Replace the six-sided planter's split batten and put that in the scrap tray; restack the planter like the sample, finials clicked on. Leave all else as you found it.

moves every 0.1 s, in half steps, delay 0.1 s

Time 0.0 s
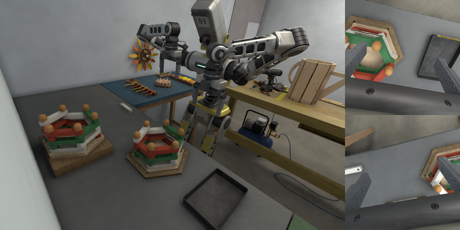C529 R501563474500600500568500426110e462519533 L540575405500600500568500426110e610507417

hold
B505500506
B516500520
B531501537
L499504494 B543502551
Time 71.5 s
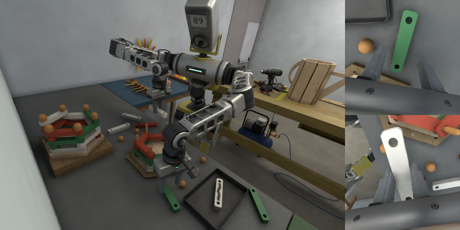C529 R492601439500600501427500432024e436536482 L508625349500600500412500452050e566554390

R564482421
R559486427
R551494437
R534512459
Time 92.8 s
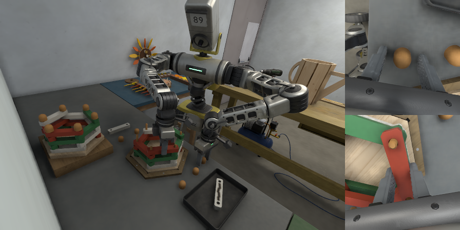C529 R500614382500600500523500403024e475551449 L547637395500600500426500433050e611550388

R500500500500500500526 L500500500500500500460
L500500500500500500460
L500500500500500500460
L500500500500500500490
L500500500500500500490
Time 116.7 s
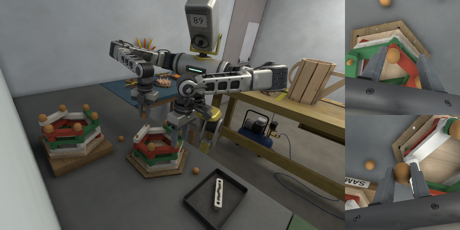C529 R477599422500600500595500470025e435538483 L517599378499600500436499423050e586534388

R510486483 L578554498501488498500
L564570500500488498500
L545584500500490498500
R500500500 L527586500500492500500e514530497
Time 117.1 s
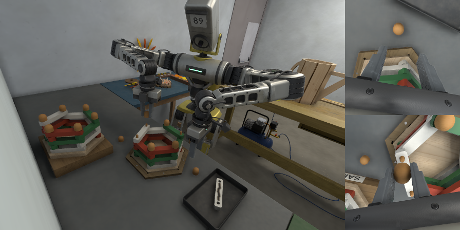C529 R479596419500600500595500469025e438536478 L533611378500600500443500418050e602539387

L514568499
L504544499500498500500
L500522500
hold
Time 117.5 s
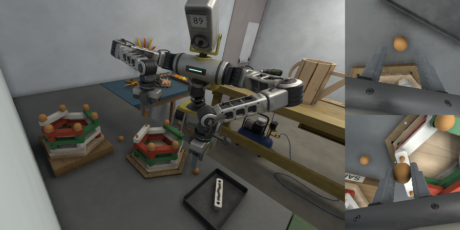C529 R479596419500600500595500469025e438536478 L536624378500600500446500416050e603545387

hold
R498516500 L502510501
R498532500 L503524503
R498538500 L505542503
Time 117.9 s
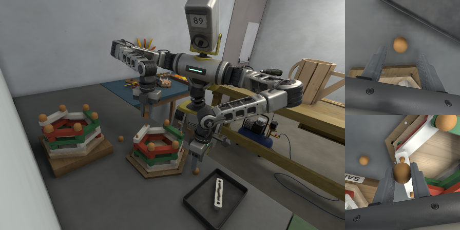C529 R479598419500600500595500470025e438537478 L536626378500600500446500416050e603545387

R500534500 L502552501
R500530500 L502546501
R500524500 L500532500
R500522500 L500516500
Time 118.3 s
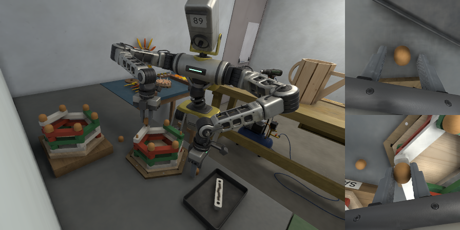C529 R479605419500600500595500469025e438541478 L537635378500600500446500416050e602550386

R502522500
R500522500
R500518500
R500518500
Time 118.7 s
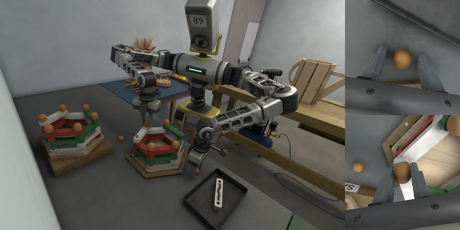C529 R479609419500600499595500469025e437543477 L537637379500600500446500416050e601551386

hold
R500510500
R500500500
R500498500
hold
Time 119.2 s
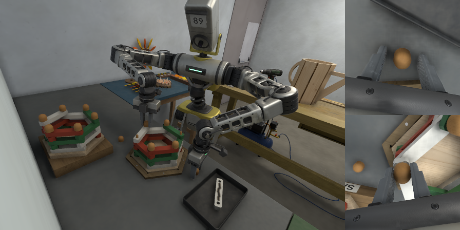C529 R479609419500600500595500469025e437543477 L537637378500600500446500416050e601551386

hold
hold
R500500500 L500500500500498500460
R500500500500500500525 L500500500500498500460
L500500500500500500462
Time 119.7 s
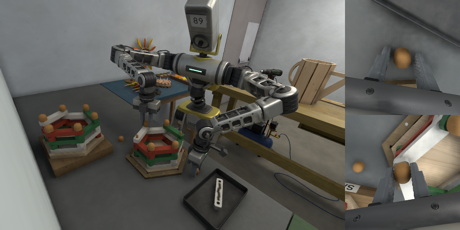C529 R479609419500600499595500469025e437543477 L537637378500600500446500416026e601551386

hold
hold
R500502500
hold
hold
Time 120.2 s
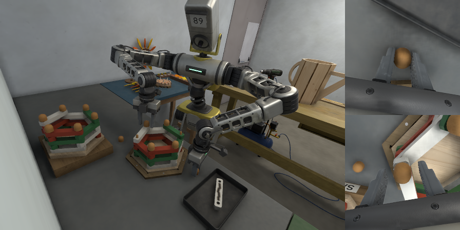C529 R479609419500600500595500469050e437543477 L537637378500600500446500416026e601551386

hold
R500488500 L500488500
R500476500 L499470502e502480501
R500462500 L489448515e500470502
R496454501 L481432531e499468502
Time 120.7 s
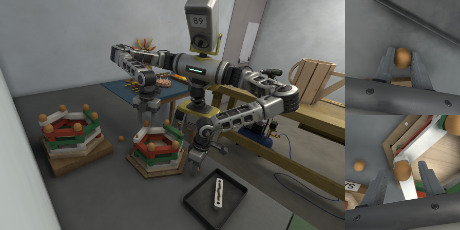C529 R479607419500600500595500470050e437542477 L536635378500600500446500416026e602549386

R479458505502504500500 L472422548e488462503
R457468508500508500500 L465420562e476458504
R431486512500512500500 L458420567e466460504
R413502514500516500500 L458420567e464458506
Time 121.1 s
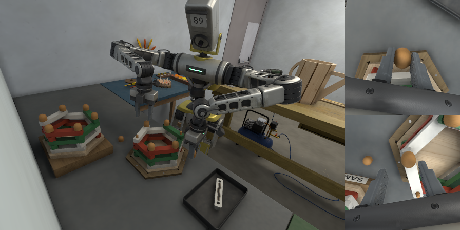C529 R475598420500600500594500467050e436538481 L531618388500600500446499416026e599541387

R407520516500518500500 L458422567e461454509
R413536514500516500500 L462426566
R429558513500516500500 L469444552
R447578508500514500500e488532517 L479464534
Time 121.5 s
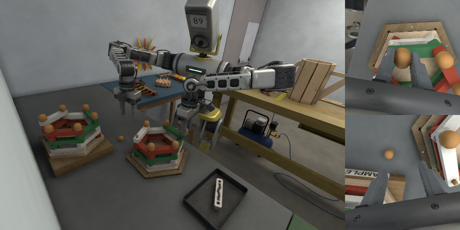C529 R458600423500600500590499457050e430541491 L523603401500600499446499416026e591532389

R466586504500512502500e495530503 L489482515502500500500
R480584503500510502500 L497494505
R492566502500506500500
R498544500
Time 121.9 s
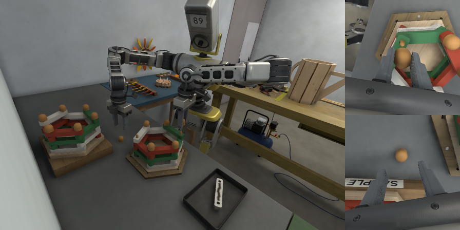C529 R447619425500600500585500447050e428548492 L519596407500600500446500416026e588529390

R500520500
R500506500
hold
hold
R500510500 L500514500
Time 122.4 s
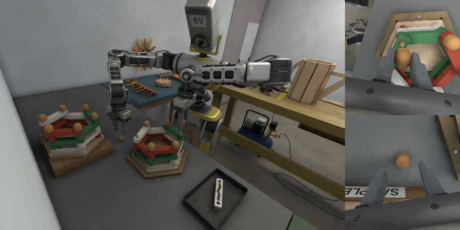C529 R447625425500600500584500447050e428551492 L519596407500600500446500416026e588529390

R500524500 L501530498
R500542498 L502538500
R500552498 L500536500
R500548500 L500528500
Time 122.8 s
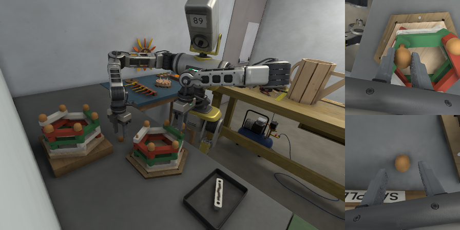C529 R447630424500600500584500447050e429554491 L519601407500600500446500416026e587532389

R500532502 L500522500
R500514500 L500522500
R500504500 L500524500
L500522500
